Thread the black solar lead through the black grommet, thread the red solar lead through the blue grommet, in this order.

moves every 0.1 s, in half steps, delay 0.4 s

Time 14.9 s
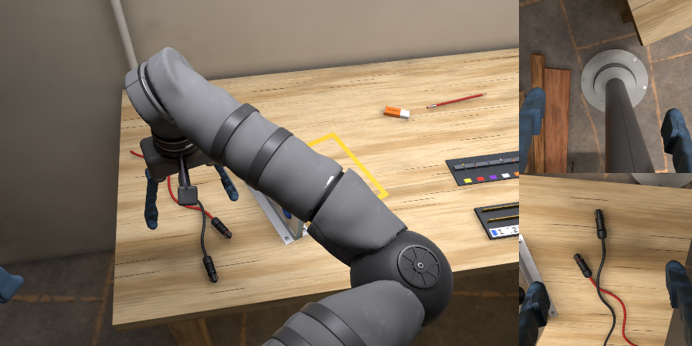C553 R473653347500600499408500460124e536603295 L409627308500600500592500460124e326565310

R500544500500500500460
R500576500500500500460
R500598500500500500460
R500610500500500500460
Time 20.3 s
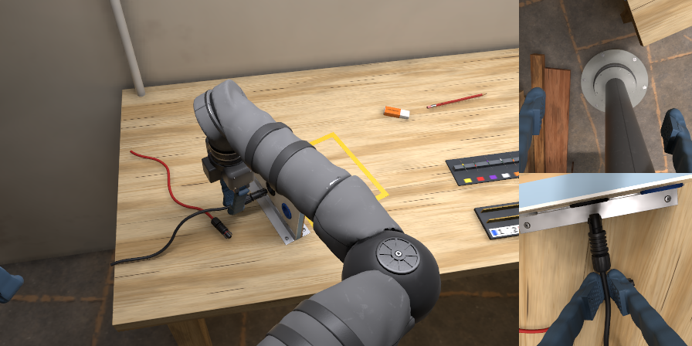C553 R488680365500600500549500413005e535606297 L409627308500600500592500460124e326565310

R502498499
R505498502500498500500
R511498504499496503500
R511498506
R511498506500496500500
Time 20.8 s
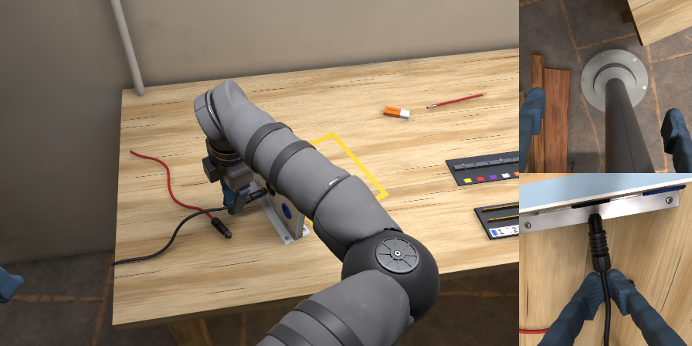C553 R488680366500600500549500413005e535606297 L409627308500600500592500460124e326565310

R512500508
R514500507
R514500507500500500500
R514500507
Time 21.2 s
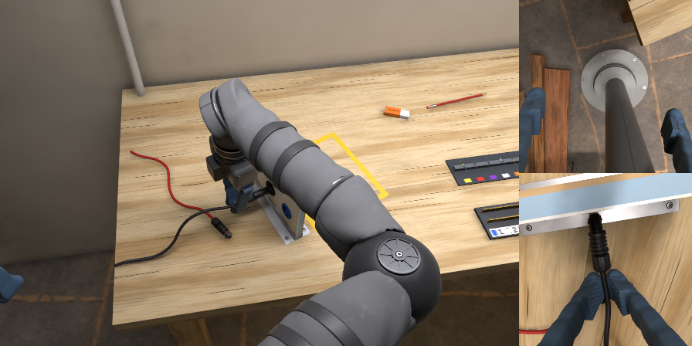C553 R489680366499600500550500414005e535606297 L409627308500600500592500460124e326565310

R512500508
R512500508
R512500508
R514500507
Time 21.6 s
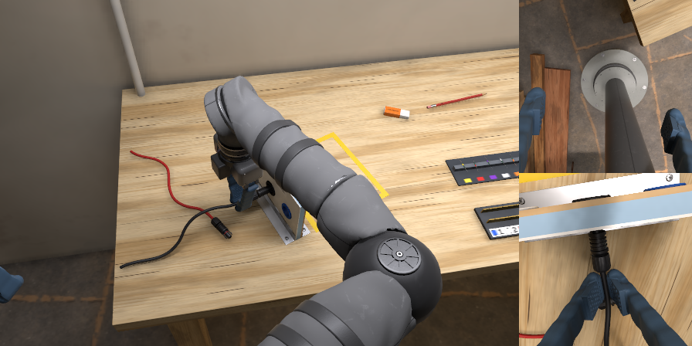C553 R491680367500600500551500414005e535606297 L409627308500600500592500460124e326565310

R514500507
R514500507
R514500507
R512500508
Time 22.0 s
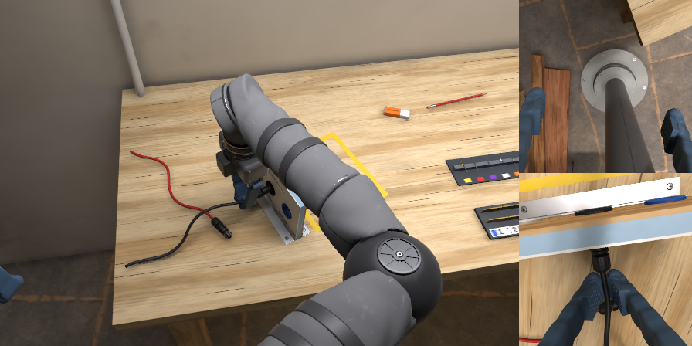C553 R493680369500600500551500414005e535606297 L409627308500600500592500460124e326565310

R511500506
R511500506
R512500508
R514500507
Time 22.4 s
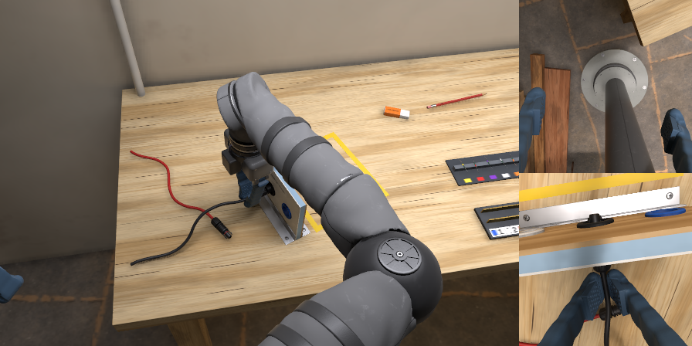C553 R496680370500600500551500414005e535606297 L409627308500600500592500460124e326565310

R514500507
R514500507
R514500507
R512500508
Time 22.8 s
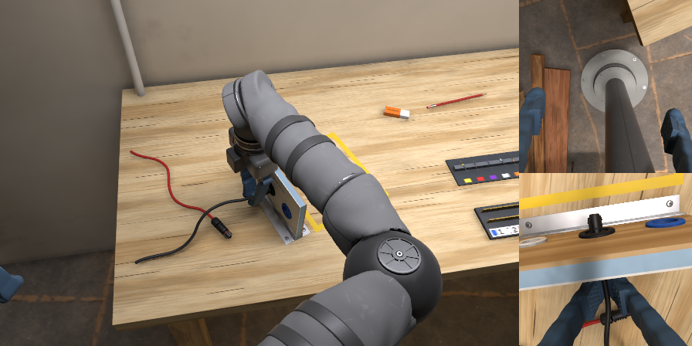C553 R498680371500600500551500414005e535606297 L409627308500600500592500460124e326565310

R512500508
R511500506
R509500505
R505500502500500500527
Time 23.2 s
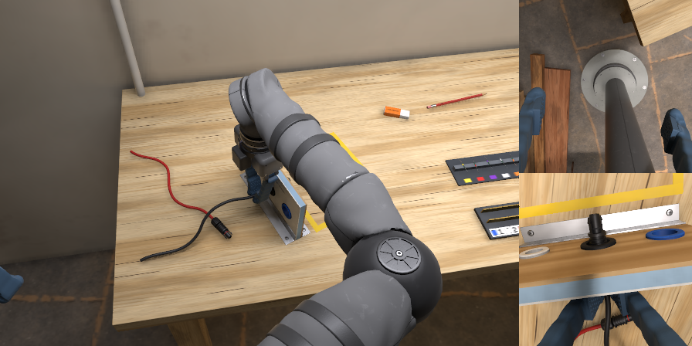C553 R500680372500600500551500414005e535606297 L409627308500600500592500460124e326565310

hold
hold
hold
hold
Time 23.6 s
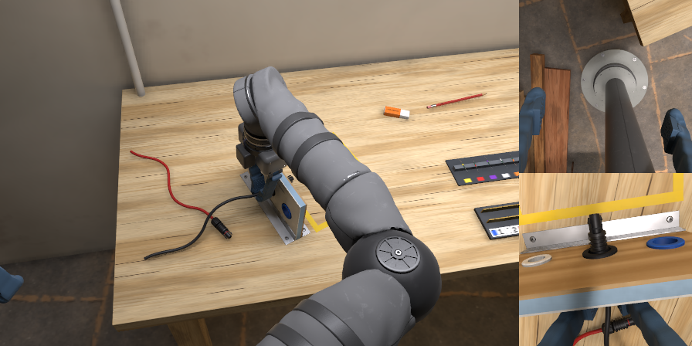C553 R501680373500600500551500414005e535606297 L409627308500600500592500460124e326565310

hold
hold
hold
R495476498
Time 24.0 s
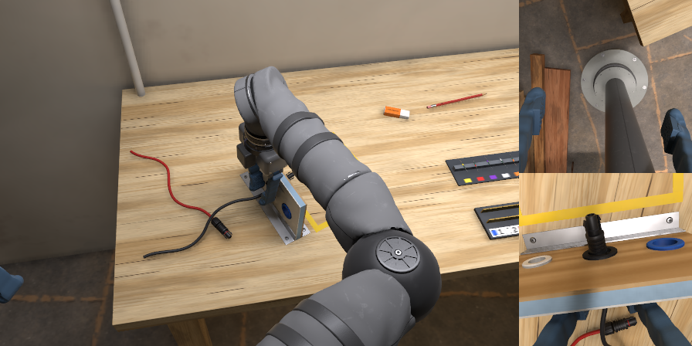C553 R502680373500600500551500414032e535606297 L409627308500600500592500460124e326565310

R489448496
R489410494499500503503
R495388498496502506504
R518388512492502512500
R546406526488502518500
R572448541486502523500
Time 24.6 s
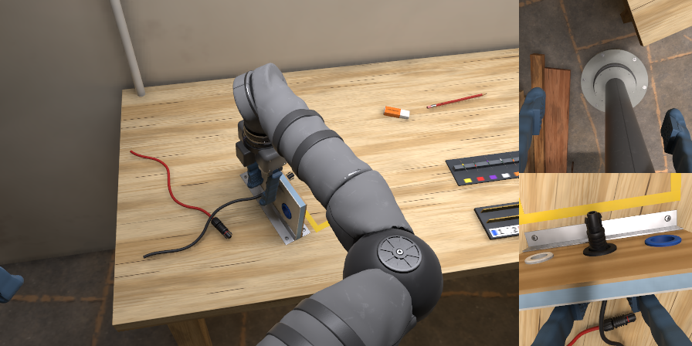C553 R501677373500600500551500414032e535604297 L409627308500600500592500460124e326565310

R586490548485504526500
R569540540488502518500
R541578526494502511500
R517602510499500503497
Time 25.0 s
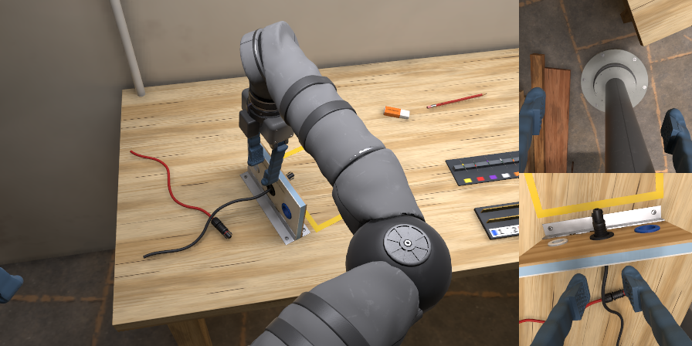C553 R503660374494600497551500414036e534597297 L409627308500600500592500460124e326565310

R505608502500500500496
R495590498
R489566494
R491540493
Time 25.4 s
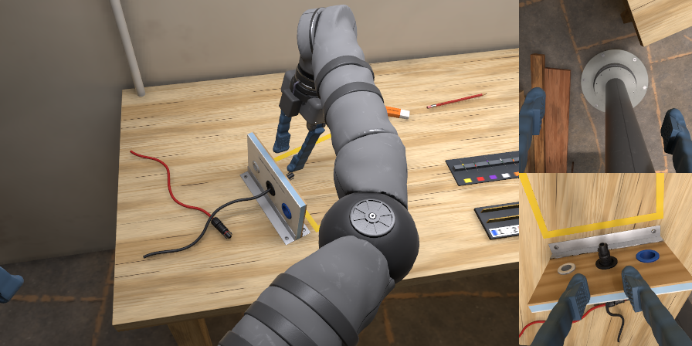C553 R514662381482598490549500413036e527598304 L409627308500600500592500460124e326565310

R496520495
hold
hold
hold
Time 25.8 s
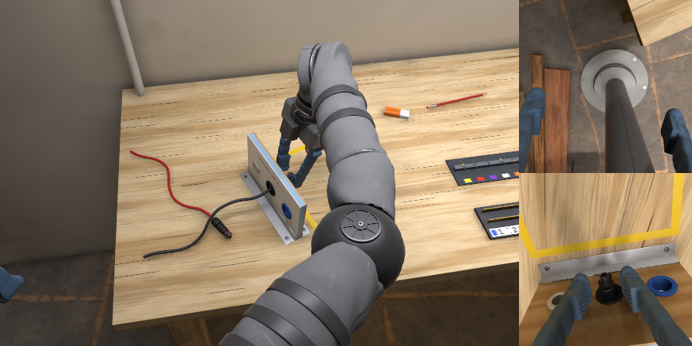C553 R514678381482598489550500413032e527606305 L409627308500600500592500460124e326565310

R500500500500500500468
hold
hold
hold
hold
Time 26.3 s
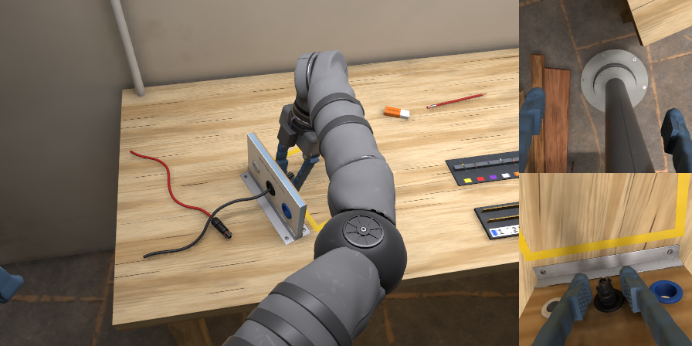C553 R513680380482598489549500413032e528607304 L409627308500600500592500460124e326565310

hold
hold
hold
R503502503
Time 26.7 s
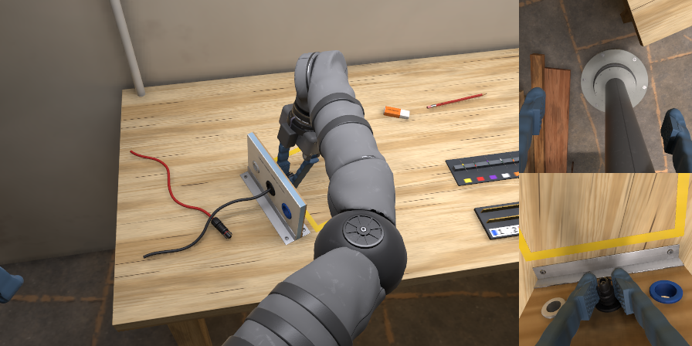C553 R513680380482598489549500413015e528607304 L409627308500600500592500460124e326565310

R509504505
R518504512
R527504517
R535502520501500497500
R540504522502500495500
R549512527508500488500
R557520532513500479500
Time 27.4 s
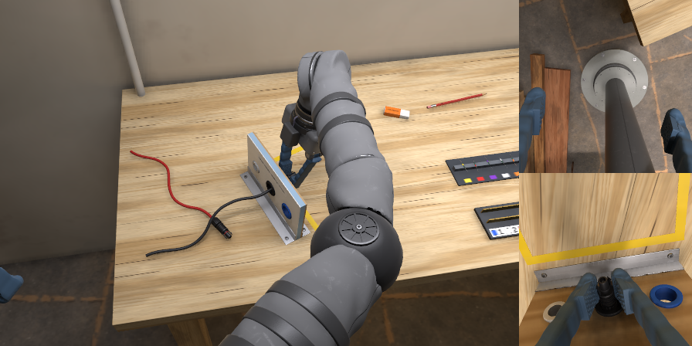C553 R515680381481598489550500413015e527607305 L409627308500600500592500460124e326565310

R566530537518500471500
R569534540521500463500
R567538539521500463500
R561538537520500465500
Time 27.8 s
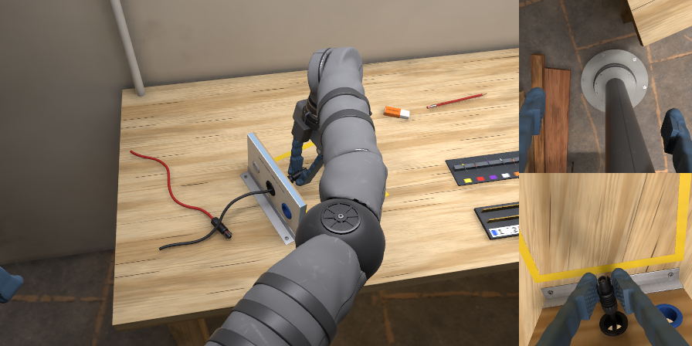C553 R522682385485598491550500413015e523608308 L409627308500600500592500460124e326565310

R553536532517500473500
R541532524513500479500
R526522515
R512510508506500493516
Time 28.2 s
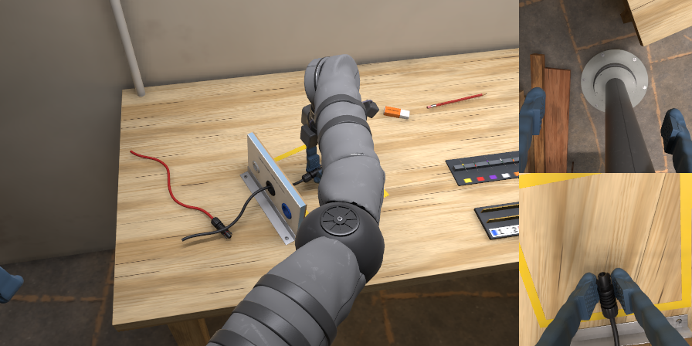C553 R532687391503600501550499413014e523609308 L409627308500600500592500460124e326565310

hold
R503502501
hold
hold
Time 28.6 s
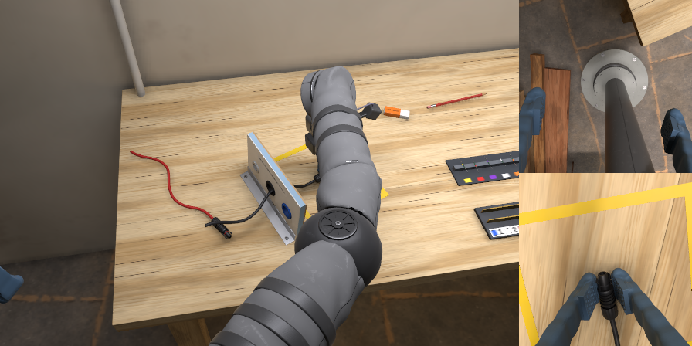C553 R539692394514599508549500413014e523612308 L409627308500600500592500460124e326565310

hold
hold
hold
hold
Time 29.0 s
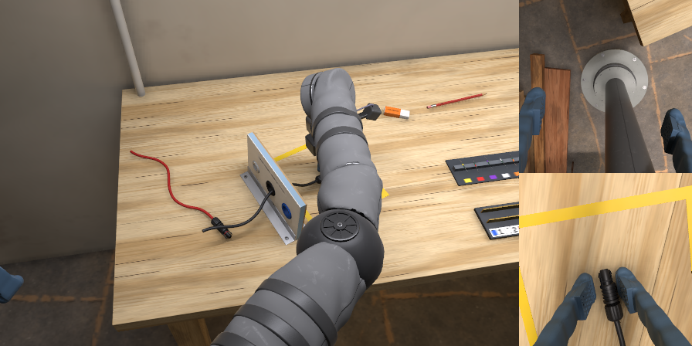C553 R539692395515599509550500413030e523612307 L409627308500600500592500460124e326565310

hold
hold
hold
hold
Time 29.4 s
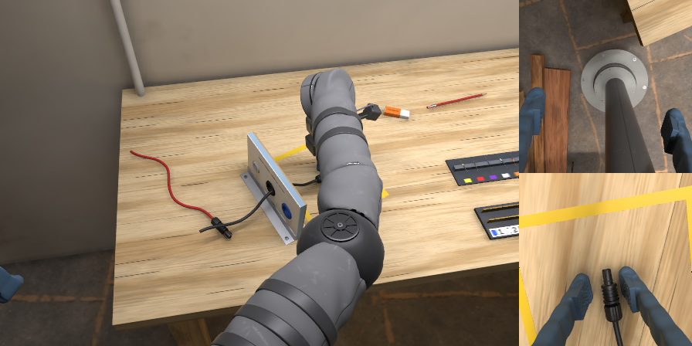C553 R539692395515598509549500413030e524612307 L409627308500600500592500460124e326565310

hold
hold
hold
hold
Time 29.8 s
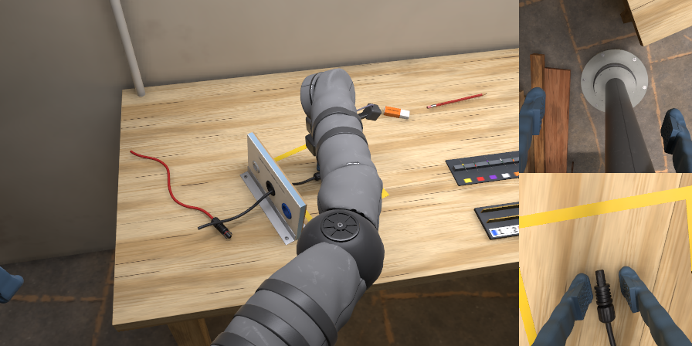C553 R539692395515598509549500413030e524612307 L409627308500600500592500460124e326565310

hold
hold
R500472500
R500440500500504500506
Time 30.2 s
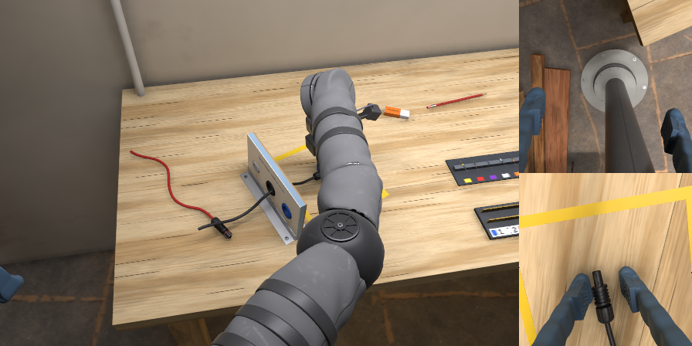C553 R539692395515598509549500413030e524612307 L409627308500600500592500460124e326565310

R497398497498512501500
R491370495499524503512
R476352491498538505500
R459352481496550506515
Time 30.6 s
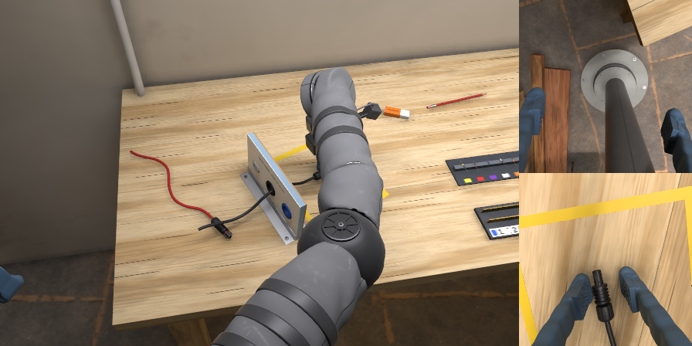C553 R539690395515598509549500413030e524612307 L409627308500600500592500460124e326565310

R425376467497564508500
R392410455496574511500
R365450445498578510500
R352480439498578512500
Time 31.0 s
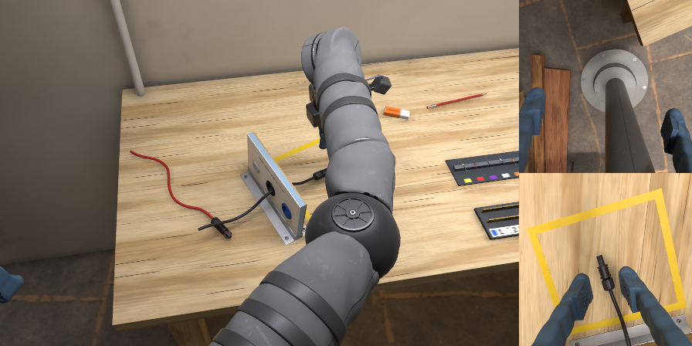C553 R537670394514599507536501407030e525602306 L409627308500600500592500460124e326565310

R346498435498578512500e515514489
R344506436500576511500
R347514437500576511500
R352526439502572510500
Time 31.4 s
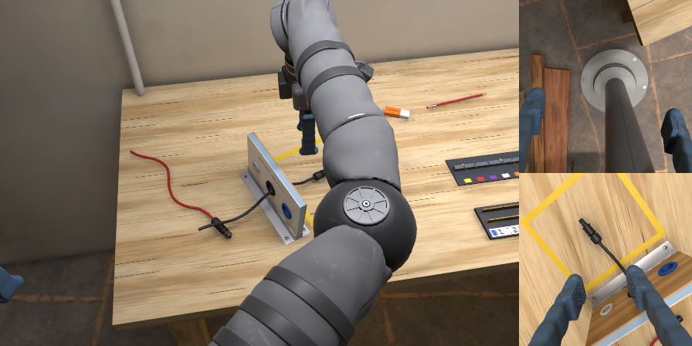C553 R520655387511599501497501400045e526593304 L409627308500600500592500460124e326565310

R369548447502564510500
R390572456503554507497
R417594468503540507500
R440606476502528506500
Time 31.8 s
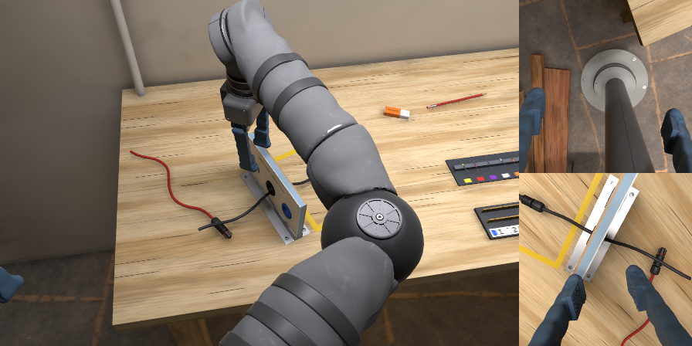C553 R495656377505600499456501410045e528595303 L409627308500600500592500460124e326565310

R458602483502518504500
R471590488502514504500
R482560493
R492532497
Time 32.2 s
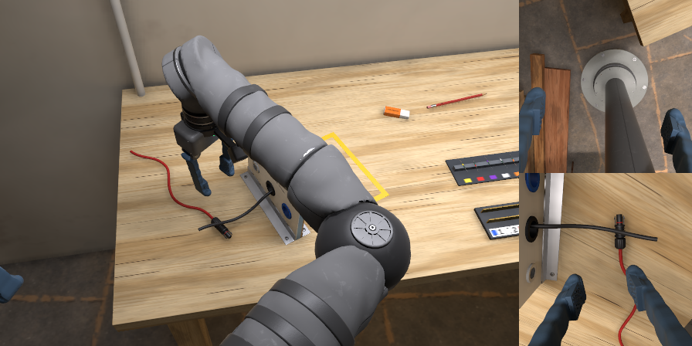C553 R478667370502600500432501427045e528603304 L409627308500600500592500460124e326565310

R497512499
hold
hold
hold
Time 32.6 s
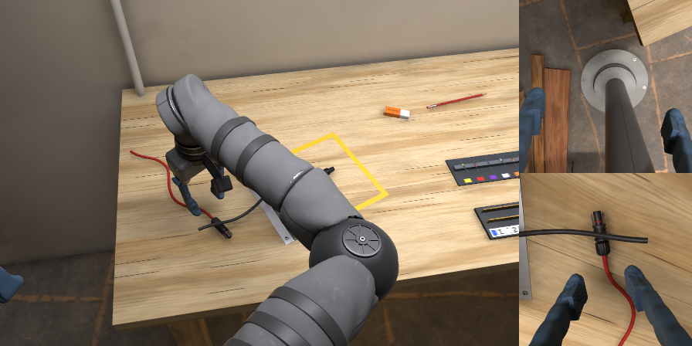C553 R474680368500600500427500432042e527612304 L409627308500600500592500460124e326565310

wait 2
R500516500500502500490
R501532502500502500484
R501546502
R503548501500502500482
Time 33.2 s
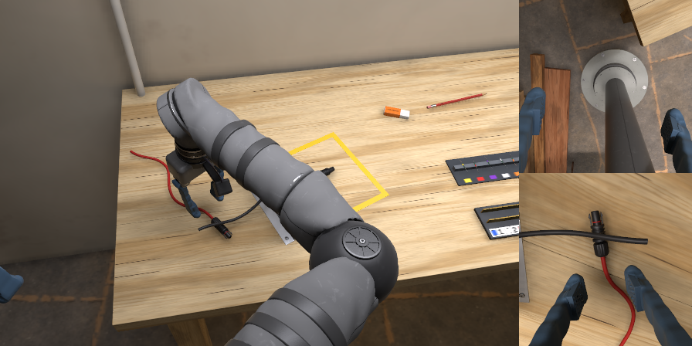C553 R473682368500600500426500432042e527613304 L409627308500600500592500460124e326565310

R502546499
R500540500
R500528500500500500500
hold
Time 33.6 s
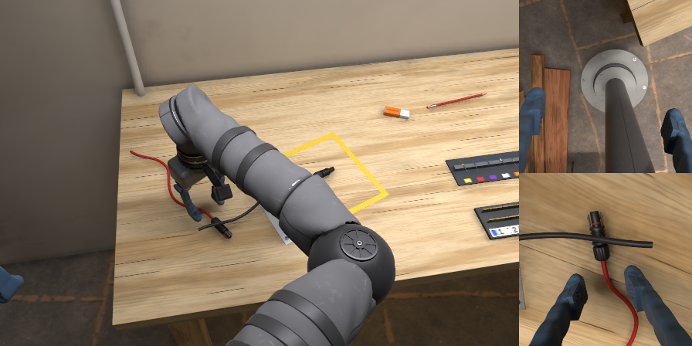C553 R473687368500600500426500433035e527615304 L409627308500600500592500460124e326565310

hold
hold
R500500500500500500476
hold
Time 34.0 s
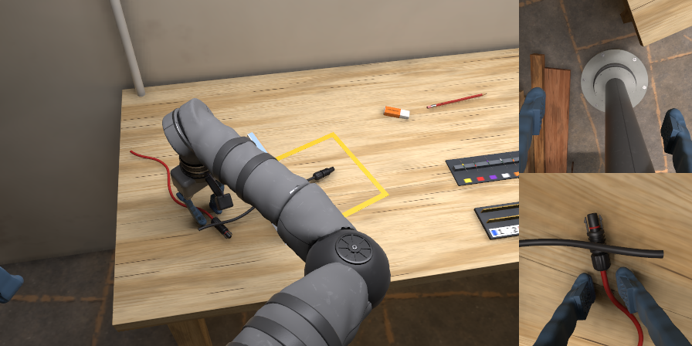C553 R474693368500600500425500434024e526618304 L409627308500600500592500460124e326565310

hold
hold
hold
hold
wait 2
